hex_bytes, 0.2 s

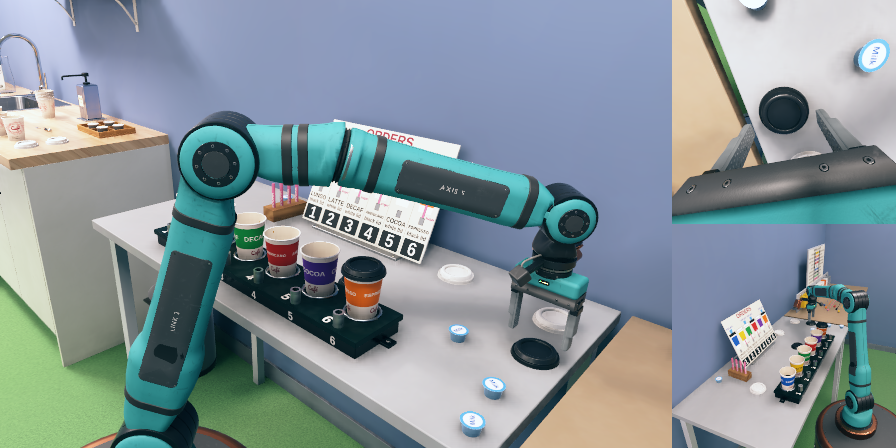R 372 520 799, 0 100 0, -72 0 70, 86. Base. Camera 572, 1 37 93, 100 -2 0

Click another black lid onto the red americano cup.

80380580280080080037A800800800
